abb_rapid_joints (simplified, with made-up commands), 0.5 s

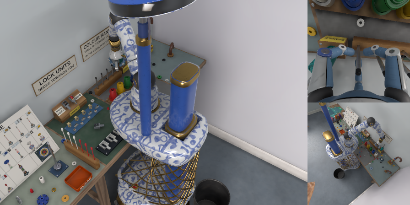R joints 26 49 -7 96 9 35 -106, 482 -256 86, 0 0 -100, 38 93 0, 24, tips 0 -20 133, 17 10 133, -17 9 133. Torso joints 584. Base. Camera -625 876 1376, 40 -56 -72, -81 -58 0
MoveAbsJ [26.2,48.6,-7.0,96.4,9.3,35.4,-106.2], v10, fine, tool0;
g_MoveTo 23.7;
Set_thumb [0.0,-20.1,132.9];
Set_index [17.0,9.9,133.0];
Set_middle [-17.3,9.5,132.8];
Set_torso [584.1];
Set_base [0.0,0.0,0.0];

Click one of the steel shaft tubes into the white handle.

MoveAbsJ [26.2,48.5,-7.0,96.5,9.3,35.3,-106.2], v10, fine, tool0;
g_MoveTo 9.6;
Set_thumb [0.0,-12.7,132.9];
Set_index [10.0,5.8,133.1];
Set_middle [-10.4,6.2,132.9];
Set_base [-0.1,0.1,0.0];
